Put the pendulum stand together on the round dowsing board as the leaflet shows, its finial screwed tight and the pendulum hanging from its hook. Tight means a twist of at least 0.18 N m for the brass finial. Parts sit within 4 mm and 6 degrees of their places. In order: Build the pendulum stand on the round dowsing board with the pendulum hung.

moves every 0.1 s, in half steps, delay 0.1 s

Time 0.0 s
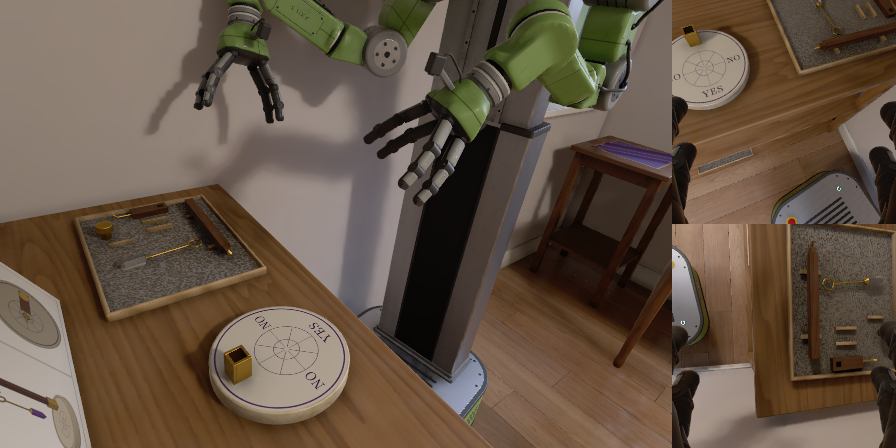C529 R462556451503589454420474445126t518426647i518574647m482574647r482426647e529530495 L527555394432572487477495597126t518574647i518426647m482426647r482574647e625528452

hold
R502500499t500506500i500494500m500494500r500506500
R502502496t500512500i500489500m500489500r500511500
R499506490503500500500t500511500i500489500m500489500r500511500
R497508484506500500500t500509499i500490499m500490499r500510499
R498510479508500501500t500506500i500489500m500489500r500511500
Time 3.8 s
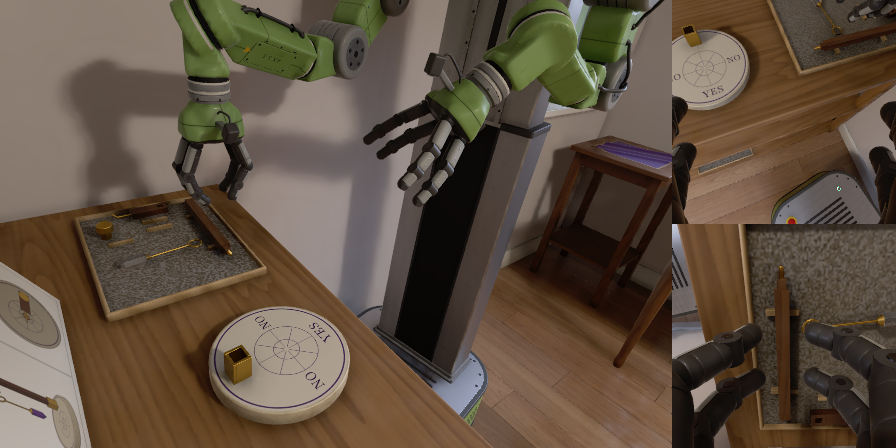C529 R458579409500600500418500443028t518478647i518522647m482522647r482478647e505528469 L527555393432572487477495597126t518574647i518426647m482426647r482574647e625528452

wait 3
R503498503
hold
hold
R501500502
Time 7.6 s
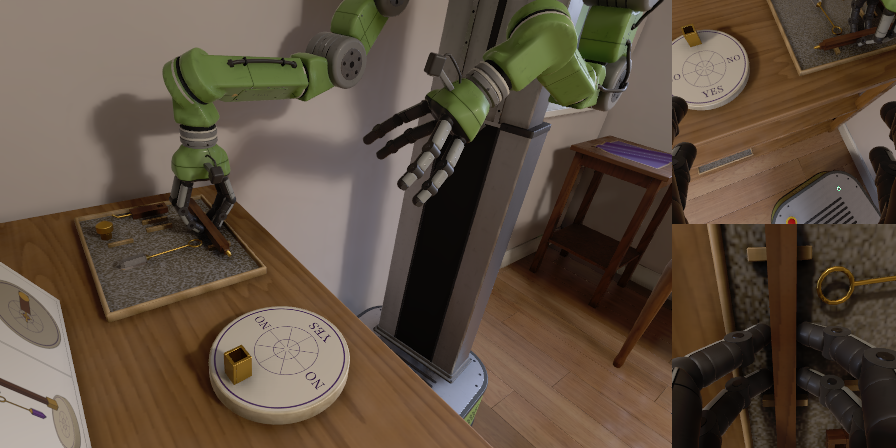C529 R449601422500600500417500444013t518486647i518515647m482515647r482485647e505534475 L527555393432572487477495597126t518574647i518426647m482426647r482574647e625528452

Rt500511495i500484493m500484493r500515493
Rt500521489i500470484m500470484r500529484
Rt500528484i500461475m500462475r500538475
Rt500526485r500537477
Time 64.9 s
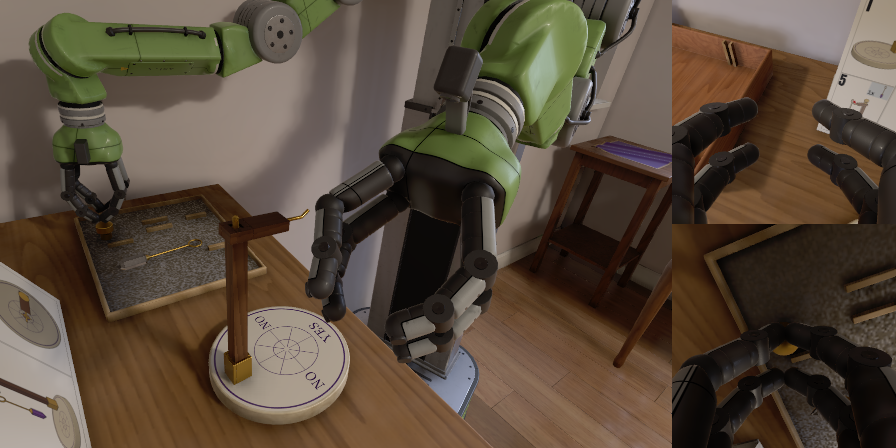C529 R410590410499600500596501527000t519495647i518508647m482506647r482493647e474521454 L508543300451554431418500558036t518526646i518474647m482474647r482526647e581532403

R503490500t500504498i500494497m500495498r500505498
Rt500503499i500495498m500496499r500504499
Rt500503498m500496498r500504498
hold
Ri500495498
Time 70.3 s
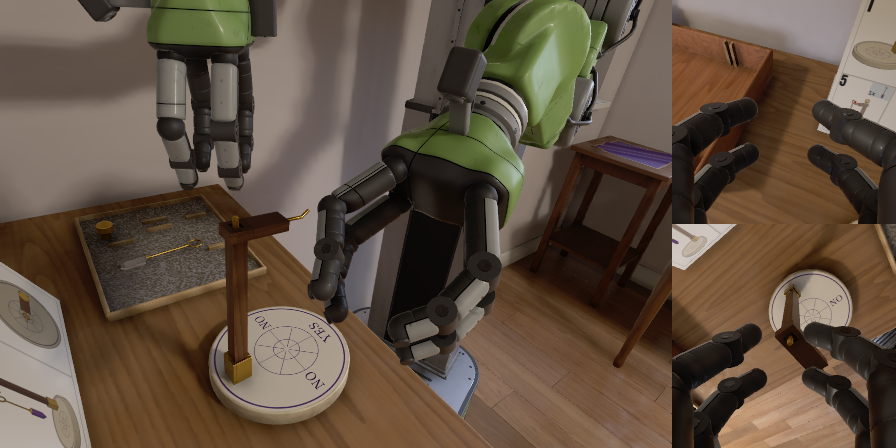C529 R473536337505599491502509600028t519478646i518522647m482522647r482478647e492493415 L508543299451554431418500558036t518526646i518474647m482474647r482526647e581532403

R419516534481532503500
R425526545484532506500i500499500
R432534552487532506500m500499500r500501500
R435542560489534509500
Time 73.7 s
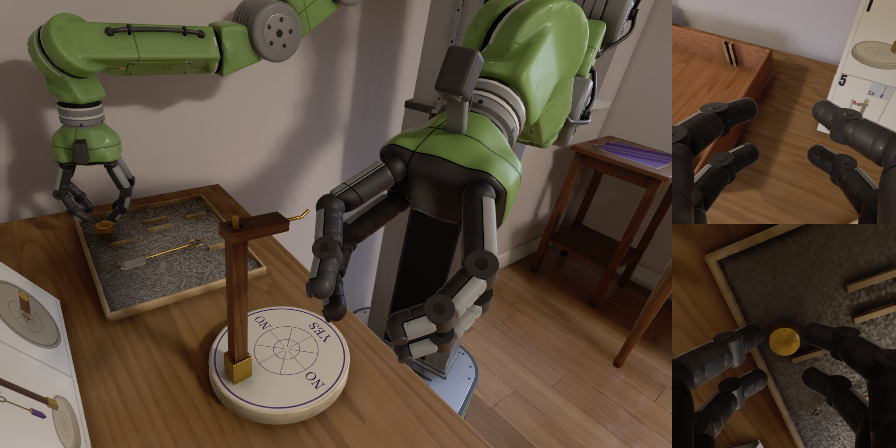C529 R410592409499600500596501527026t519479646i518521646m482521647r482479647e473521453 L508543300451554431418500558036t518526646i518474647m482474647r482526647e581532403

R501510502499500498500e493484495
R503516500
R504524502
R503524500
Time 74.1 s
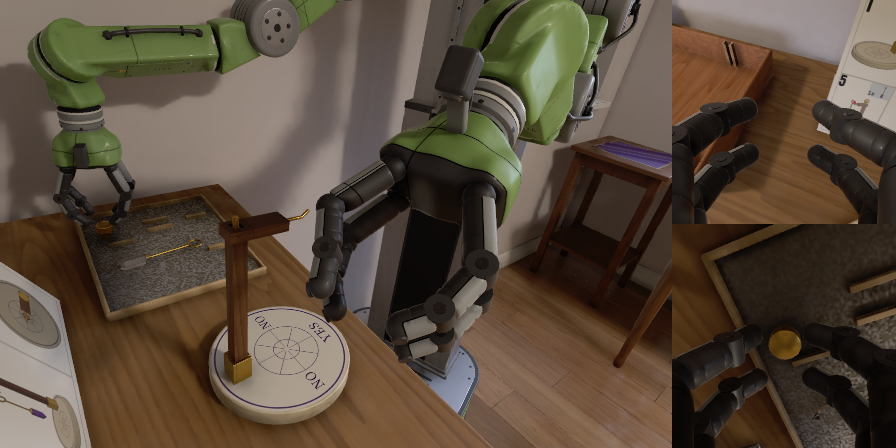C529 R410595409500600500596500527026t519479646i518521646m482521647r482479647e472519453 L508543300451554431418500558036t518526646i518474647m482474647r482526647e581531403

R501522502
R503516500
R501508502
R501502502
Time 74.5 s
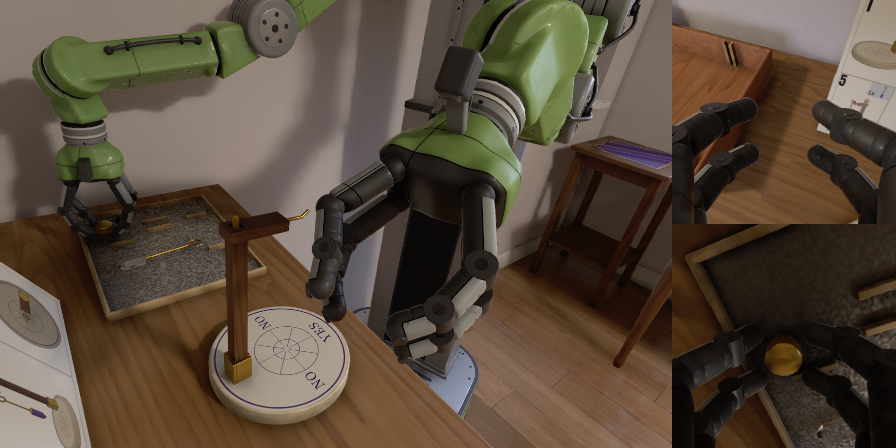C529 R410600409500600500596500527026t519479646i518521646m482521647r482479647e472519452 L508543300451554431418500558036t518526646i518474647m482474647r482526647e581531403

hold
hold
Rt500502500i500498500m500497500r500503500
Rt500504500i500495500m500494500r500505500
Rt500504500r500505500
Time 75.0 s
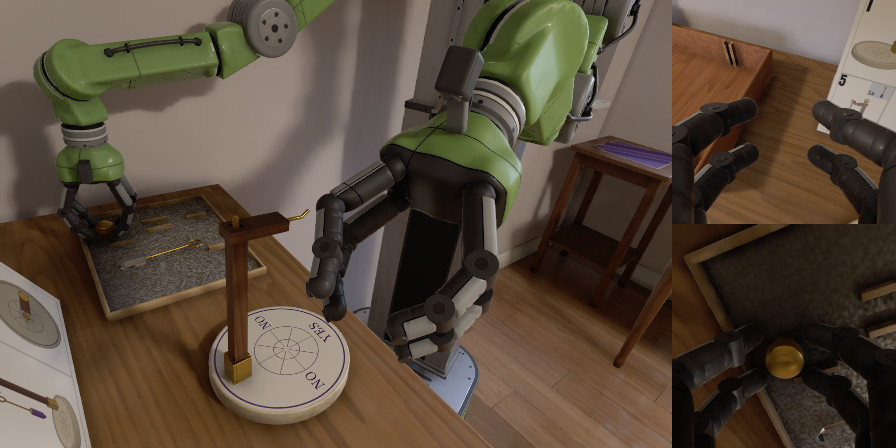C529 R410600409500600500596500527024t519480646i518520646m482520647r482481647e472519452 L508543300451554431418500558036t518526646i518474647m482474647r482526647e581531403

Rt500504500i500495500m500494500r500505500
Rt500504500i500495500m500494500r500505500
Rt500504500i500495500m500494500r500505500
Rt500504500i500495500m500494500r500505500
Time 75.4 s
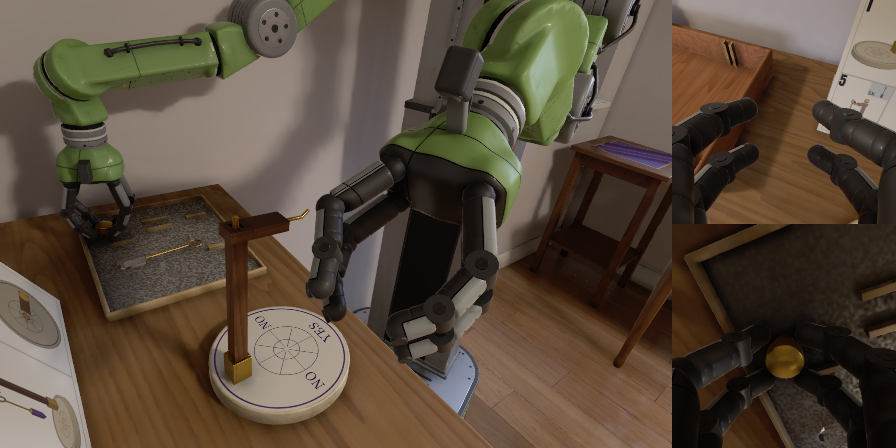C529 R410600409500600500596500527013t519485646i518514647m482512647r482487647e472519452 L508543300451554431418500558036t518526646i518474647m482474647r482526647e581531403

Rt500504500i500495500m500494500r500505500
Rt500504500i500495500m500494499r500505500
Rt500504500i500495500r500505500
Rt500505501i500495500r500505500
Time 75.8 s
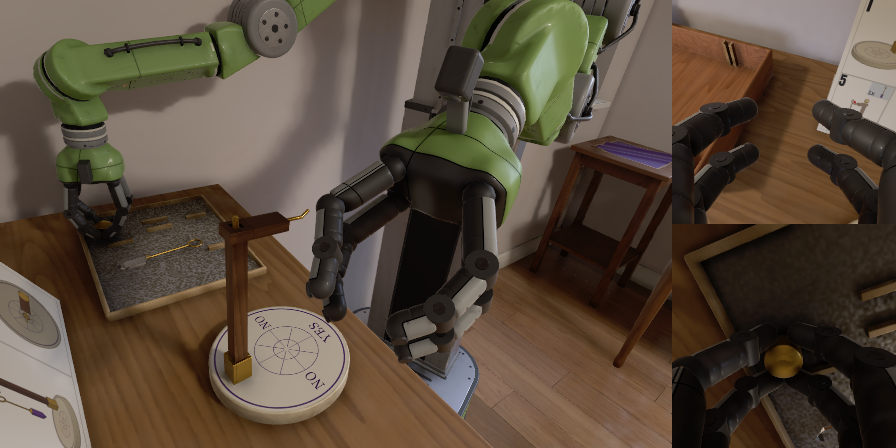C529 R410600409500600500596500527003t519490646i518509647m482507647r482492647e472519452 L508543300451554431418500558036t518526646i518474647m482474647r482526647e581531403

Rt500505500
R503496500t500505498i500492497m500492497r500509496
R503492500t500516492i500476487m500476488r500524487
R503486500t500524485i500464476m500464476r500536475
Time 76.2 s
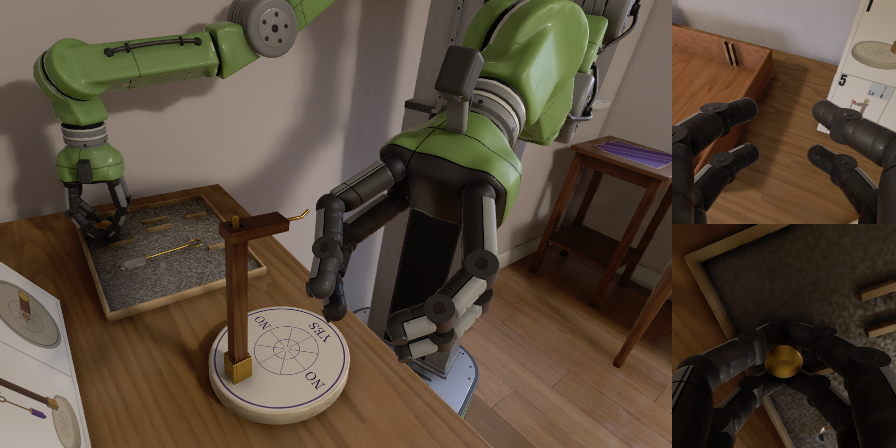C529 R410600409500600500596500527000t519493647i518507647m482506647r482494647e472519452 L508543300451554431418500558036t518526646i518474647m482474647r482526647e581531403

R501472502t499526483i500462472m500461472r500539471
R501462502t499520488i500469480m500469480r500533479
R503458503t499518490i500472483m500472483r500530482
R503460500t499520488i500468479m500469479r500533478
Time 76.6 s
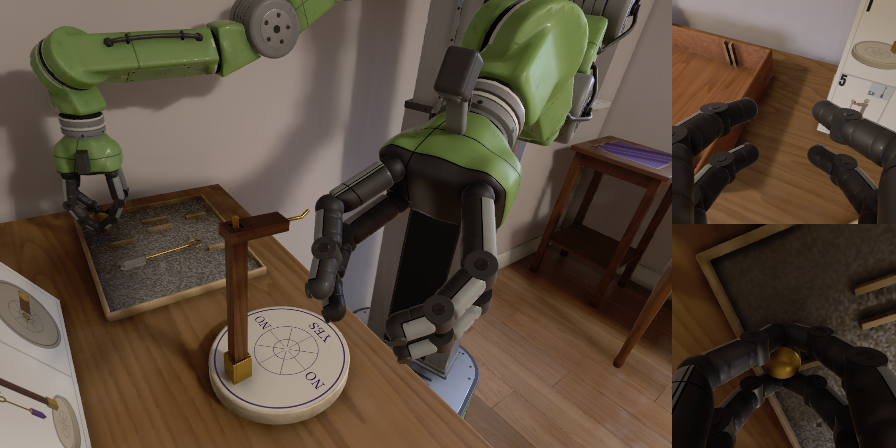C529 R410594409500600499596500527000t519495646i518505646m482504646r482494647e473519453 L508543300451554431418500558036t518526646i518474647m482474647r482526647e581531403

R503470500t499523486i500465476m500466476r500536475
R501480502t499525484i500462473m500463473r500539472
R503490503
hold
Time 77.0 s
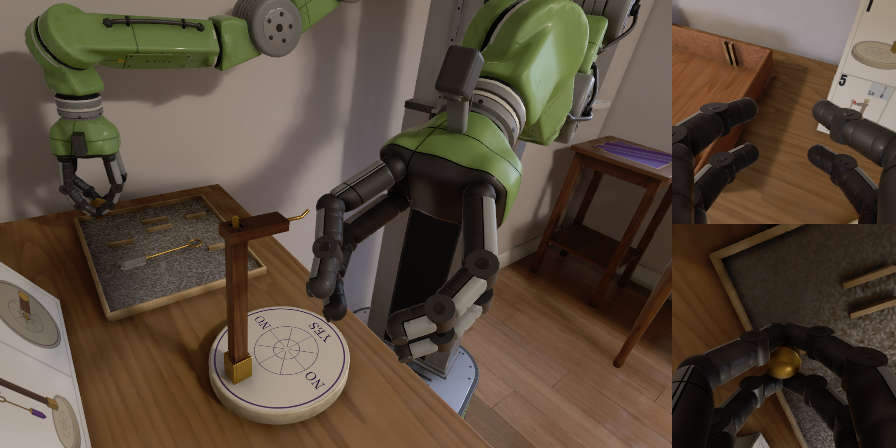C529 R410589410500600500596500527000t519496646i518505646m482504646r482494647e473518454 L508543300451554431418500558036t518526646i518474647m482474647r482526647e581531403

hold
R503498500
hold
R507492499501498502500
R512486495501496502500
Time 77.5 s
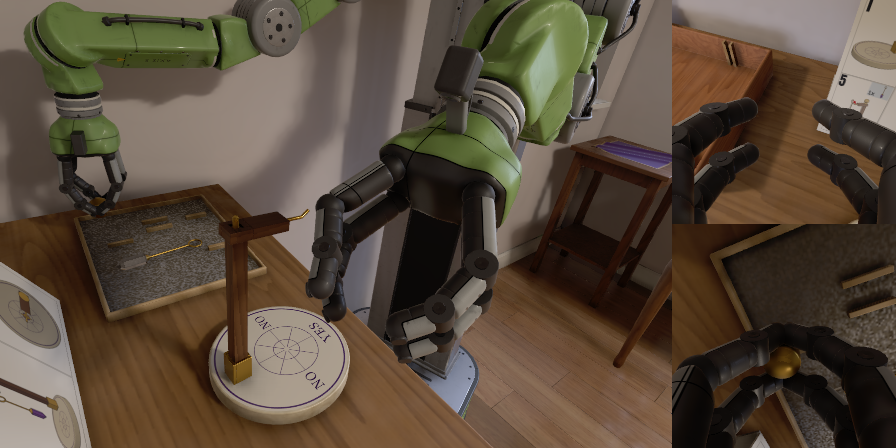C529 R410589409500600500596500527000t519496646i518505646m482504646r482494647e474518454 L508543300451554431418500558036t518526646i518474647m482474647r482526647e581531403

R522476489503492503500
R531466481505488506500
R541454474506482508500
R548444464505478509500
